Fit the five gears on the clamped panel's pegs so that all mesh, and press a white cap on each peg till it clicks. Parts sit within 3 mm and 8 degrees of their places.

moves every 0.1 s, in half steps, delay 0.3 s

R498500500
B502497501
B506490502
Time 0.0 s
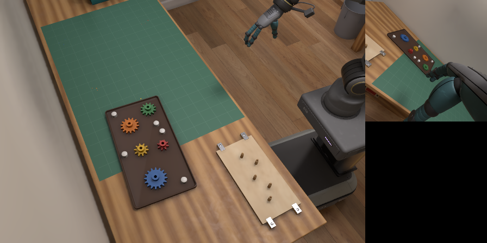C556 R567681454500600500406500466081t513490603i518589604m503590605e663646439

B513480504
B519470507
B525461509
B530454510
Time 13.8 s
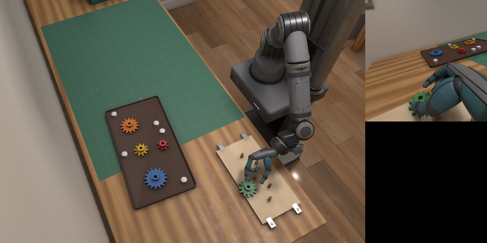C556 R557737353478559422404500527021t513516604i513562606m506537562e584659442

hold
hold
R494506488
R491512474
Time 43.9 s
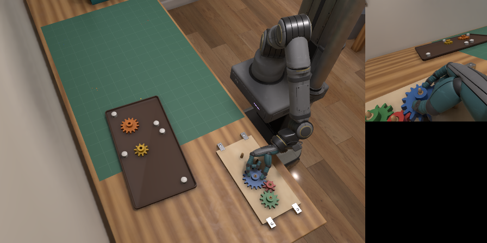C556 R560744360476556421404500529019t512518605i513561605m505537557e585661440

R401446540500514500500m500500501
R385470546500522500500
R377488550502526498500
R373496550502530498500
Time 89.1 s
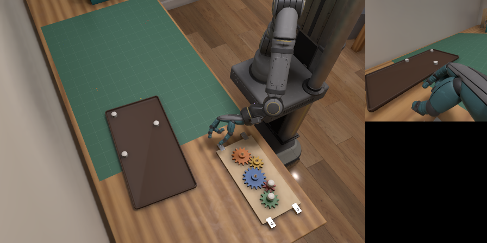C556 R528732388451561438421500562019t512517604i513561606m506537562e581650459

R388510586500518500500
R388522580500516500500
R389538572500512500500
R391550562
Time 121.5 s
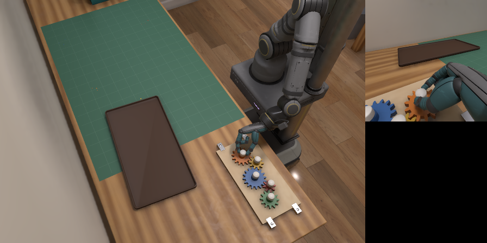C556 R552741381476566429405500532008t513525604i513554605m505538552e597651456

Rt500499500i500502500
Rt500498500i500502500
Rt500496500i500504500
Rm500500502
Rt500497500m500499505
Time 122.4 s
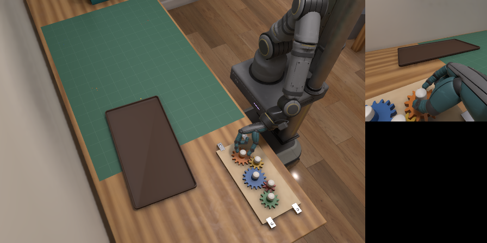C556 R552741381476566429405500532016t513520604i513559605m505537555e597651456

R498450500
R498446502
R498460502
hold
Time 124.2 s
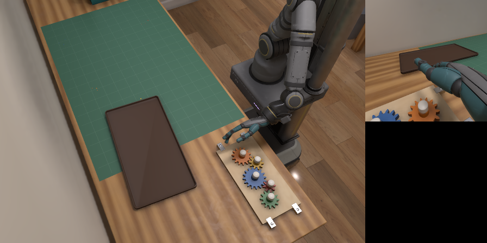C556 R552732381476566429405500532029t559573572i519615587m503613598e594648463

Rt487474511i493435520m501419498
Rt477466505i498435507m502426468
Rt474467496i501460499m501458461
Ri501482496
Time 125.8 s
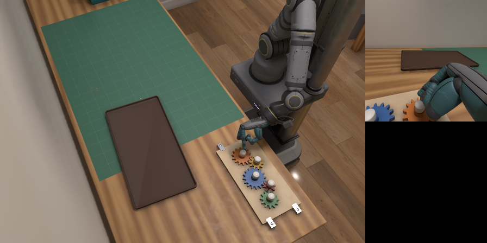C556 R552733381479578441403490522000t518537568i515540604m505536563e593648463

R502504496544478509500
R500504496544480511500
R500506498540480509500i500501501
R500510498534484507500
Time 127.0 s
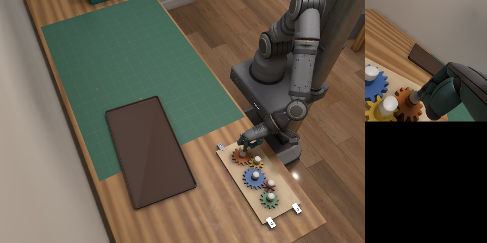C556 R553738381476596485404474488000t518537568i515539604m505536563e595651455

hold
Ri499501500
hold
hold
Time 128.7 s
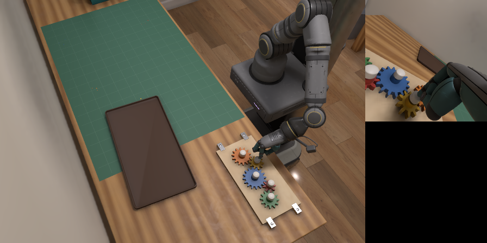C556 R565737374476596485404474488000t518536568i515538604m505536563e599654451

Rt500501500
Ri499504501
R496520500i500502501
hold
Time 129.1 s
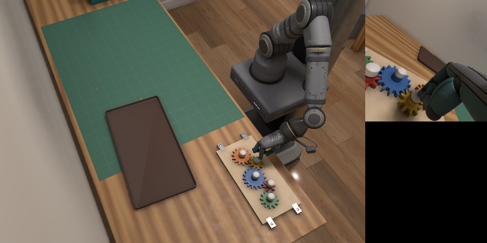C556 R565738374476596484404473488000t518536568i515538604m505536563e600654450

hold
R496498496i499503501
R494478488
R485472456i499504501
R477474428i500502501
R476492420i500499500
R479508430
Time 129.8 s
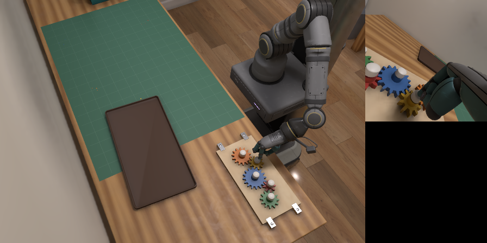C556 R565738374476596484404474488000t518537568i515539604m505536563e600654450

R485512456
R492512480
R496514494
R498518500
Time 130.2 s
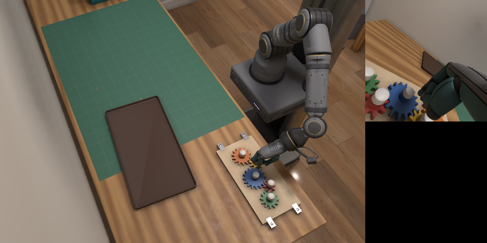C556 R562735364476596485404474488000t518537568i514541605m505536563e599659444

R498522500
R498522500
R500522502i500501500
R500522500
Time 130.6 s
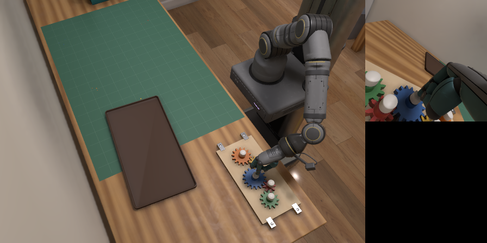C556 R561738359476596485404474488000t518537568i515539604m505536563e599661441

Ri500502501
hold
hold
R500498498e506500502
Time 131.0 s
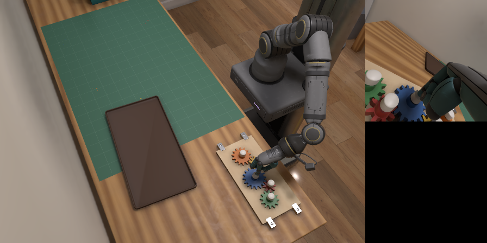C556 R561738360475596484404473488000t518537568i515539604m505536563e599661440

R506480494
R530474477
R555474463
R565490459i500499500
R555506465
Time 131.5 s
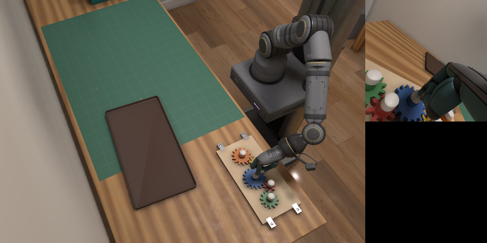C556 R561738359476596485404474488000t518537568i515541605m505536563e600661441

R536512477
R516514490
R504514498
R500518500
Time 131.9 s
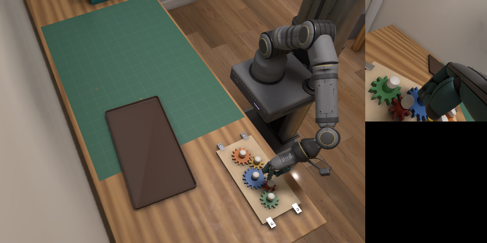C556 R570736353476596485404474488000t518537568i515540605m505536563e602664438

R498522502
R498522502
R498524502
hold
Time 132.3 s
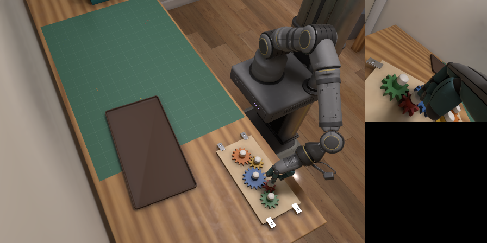C556 R572738352476596485404474488000t518537568i515540605m505536563e603666436

hold
hold
R498502500
R496484494
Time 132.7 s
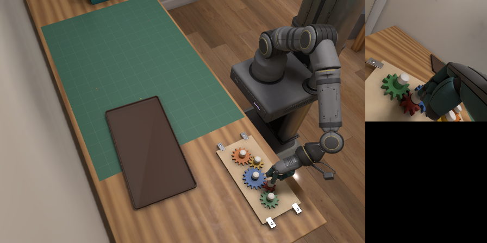C556 R572738352475596483404473488000t518537568i515540605m505536563e603666436

R493476468
R489474442
R489488436
R489504446e499548462
R493510468
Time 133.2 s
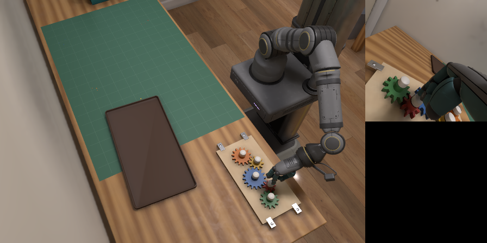C556 R572736349476596485404474488000t518537568i515540605m505536563e603667435

R496512484
R498514494
R498518500
R498522500
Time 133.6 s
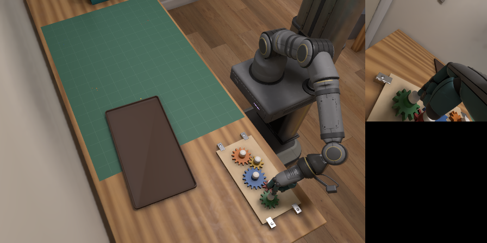C556 R571737341476596485404474488000t518537568i515540605m505536563e602674429

R498522502
R498524502
hold
hold
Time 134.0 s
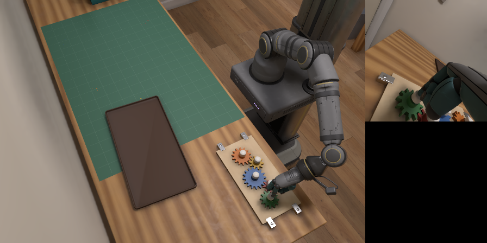C556 R571738341476596484404474488000t518537568i515540605m505536563e602675428

hold
R498502502
R498480502500500498500
R498452504494500494500i499500500
R496424508484498492500
R496416514474496487500
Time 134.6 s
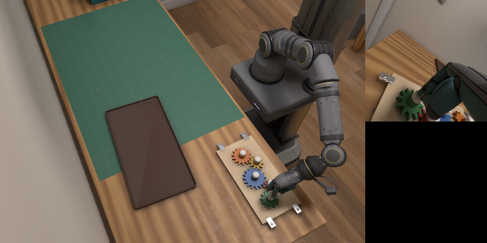C556 R571738341476596484404474488000t518537568i515540605m505536563e602675428

R496424516466494485500
R498438518462494483500
R498448518460494481500e495442566
R498454518462496481500
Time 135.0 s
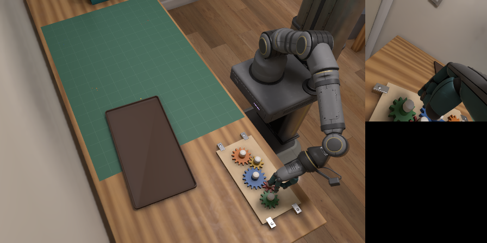C556 R571728341480595475403477489000t518537568i514540605m505536563e601669433

R496458518464496483500
R496464514470496485500
R496472512476496488500
R498484508486498492500
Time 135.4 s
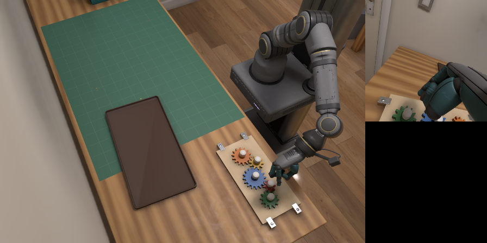C556 R571720343490590457402484490000t518537568i514540605m505536563e599659443

hold
hold
hold
hold
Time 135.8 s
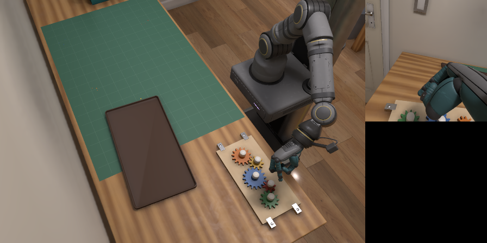C556 R571715345497583444401490490000t518537568i514540605m505536563e598655450

Rt500500506i499507502m500500503
Rt498493524i499523504m500502517
Rt496472535i501534502m499519535
Rt496457529i502538498m498546538
Rt497461514i504527497m499545525
Rt499476501i503519496m500535508
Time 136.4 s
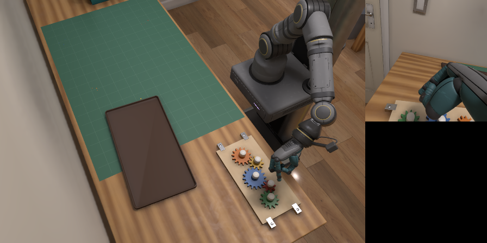C556 R571715345497582443401490490000t517537576i513548607m505536568e598654450

Rt499489498m500517500
Rm500508499
hold
hold
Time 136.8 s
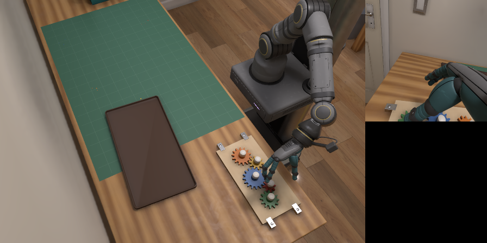C556 R571715345497582443401490490076t513495605i517584606m503582606e598654450

hold
hold
hold
hold
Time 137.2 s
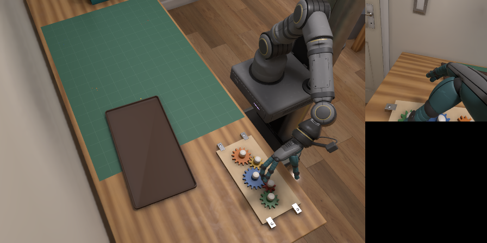C556 R571715345497582443401490490081t512490603i517589604m503590605e598654450

hold
hold
hold
hold
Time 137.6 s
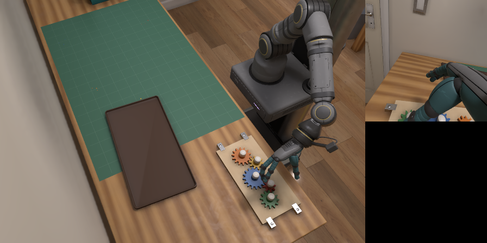C556 R571715345497582443401490490081t512490603i517589604m503590605e598654450

hold
hold
hold
hold
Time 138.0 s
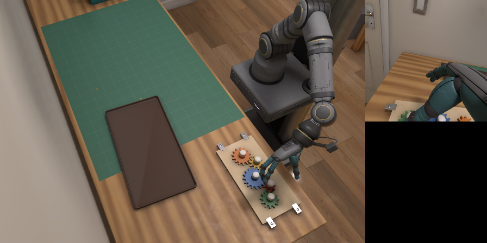C556 R571715345497582443401490490081t512490603i517589604m503590605e598654450

done
